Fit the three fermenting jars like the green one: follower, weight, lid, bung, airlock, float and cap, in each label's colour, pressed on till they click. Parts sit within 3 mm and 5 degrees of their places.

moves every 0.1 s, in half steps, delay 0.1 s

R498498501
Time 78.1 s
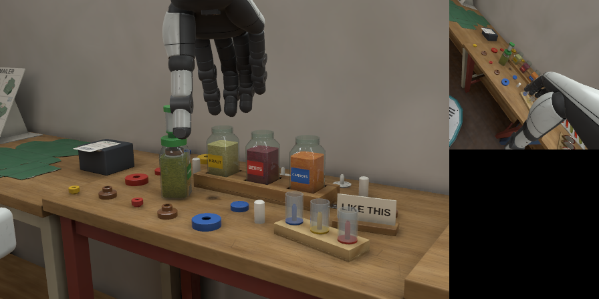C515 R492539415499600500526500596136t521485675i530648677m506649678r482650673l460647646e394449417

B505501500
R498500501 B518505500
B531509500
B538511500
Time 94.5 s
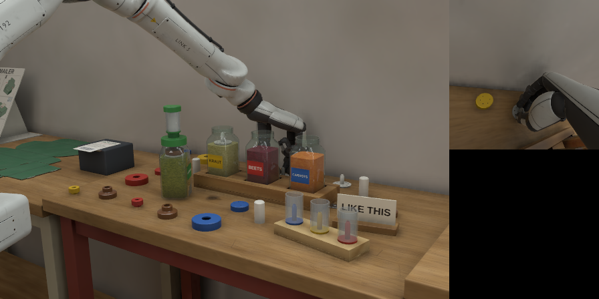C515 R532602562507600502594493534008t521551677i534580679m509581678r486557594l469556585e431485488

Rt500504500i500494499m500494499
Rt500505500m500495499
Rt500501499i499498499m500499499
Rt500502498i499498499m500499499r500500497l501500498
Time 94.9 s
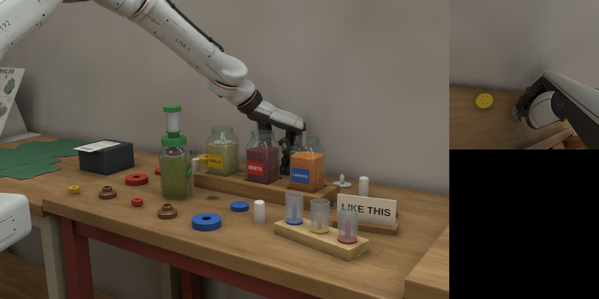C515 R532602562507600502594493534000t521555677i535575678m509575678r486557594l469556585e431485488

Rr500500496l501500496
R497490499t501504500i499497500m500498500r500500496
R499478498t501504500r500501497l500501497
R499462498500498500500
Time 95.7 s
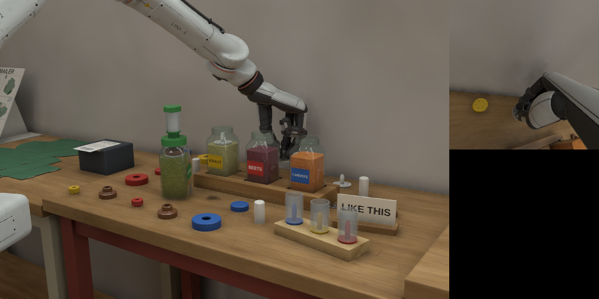C515 R533588560507600503591492540000t521554677i534575679m509574678r486558588l470557580e428479484

R505422459501478502500
R507432454501478502500
R508444449501478502500
R508450445499476503500
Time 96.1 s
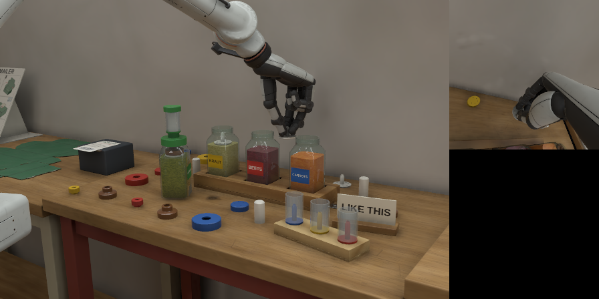C515 R535572552507600504584492554000t521554677i534575679m509574678r486558587l469557580e425471475

R509454442498474501500
R510458438500472500500
R511464431501470502500
R513468426501468502500
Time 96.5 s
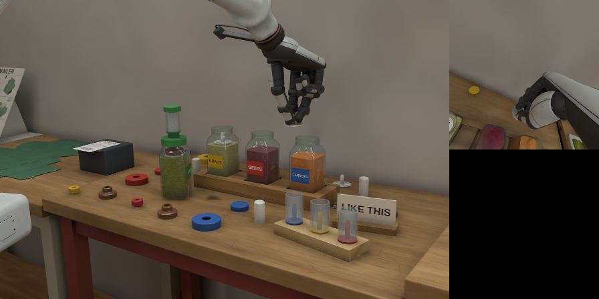C515 R537563539506600504571493570000t521554677i534575679m509574678r486558587l469557580e425467467

R514474423501466502500
R512484424501466502500
R512496428501466502500
R511508435499466503500
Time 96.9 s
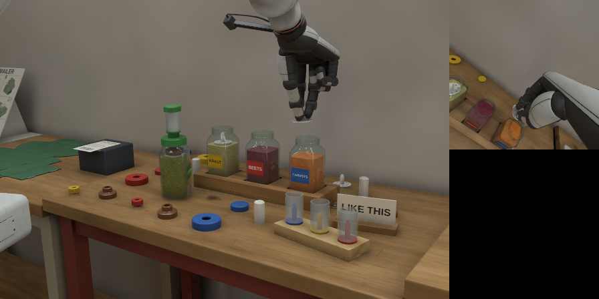C515 R540558523505600506551492586000t521554677i534575679m509574678r486558587l469557580e428467459

R507520452499470503500
R503526475499482503500
R499524492499492503500
hold
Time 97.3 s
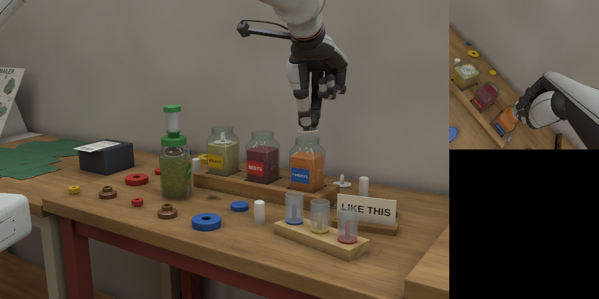C515 R542562516503600507535493593000t521554677i534575679m509574678r486558587l469557580e435472455

hold
R497498499
hold
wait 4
R496504501501500502500
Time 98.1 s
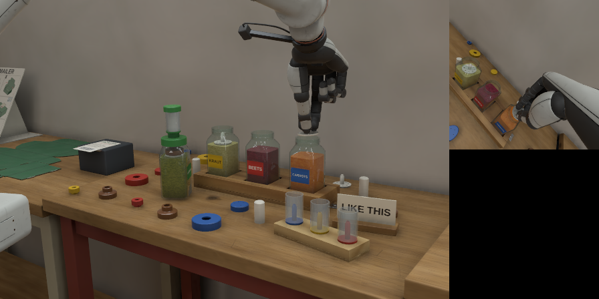C515 R542563515502600506534493594000t521554677i534575679m509574678r486558587l469557580e436473455

R496508501
R498506501
R498502501
R498506501
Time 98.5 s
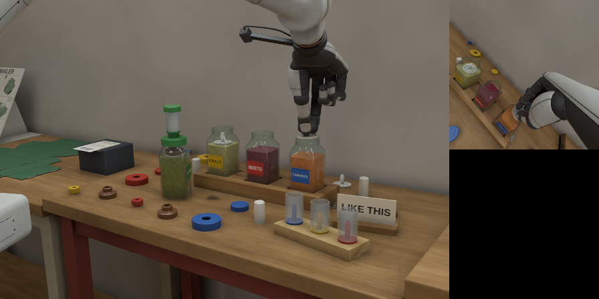C515 R541565516501600507534493594000t521554677i534575679m509574678r486558587l469557580e437474456

R497510499
hold
hold
hold
